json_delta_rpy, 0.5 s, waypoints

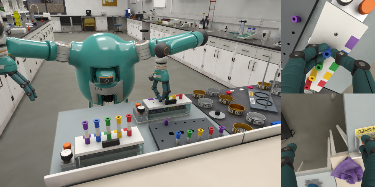R 553 -316 237, 1 0 -100, 0 100 0, 126, tips 0 -75 146, 12 74 147, -12 74 147. L 374 275 112, 6 0 -100, -83 -56 -5, 4, tips 0 12 144, 12 -8 146, -12 -10 146. Camera 1217 45 527, -90 14 -41, 15 99 1

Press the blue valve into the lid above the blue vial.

{"right": {"position": {"x": 0.0, "y": 0.0, "z": 0.2}}, "left": {"position": {"x": 0.0, "y": 0.9, "z": -5.0}, "rotation": {"roll": 0.1, "pitch": 0.4, "yaw": 0.0}, "grip": 0.05, "thumb": {"thumb_x": 0.0, "thumb_y": 2.2, "thumb_z": 0.2}, "index": {"index_x": 0.0, "index_y": -1.1, "index_z": 0.1}, "middle": {"middle_x": 0.0, "middle_y": -2.2, "middle_z": 0.5}}}
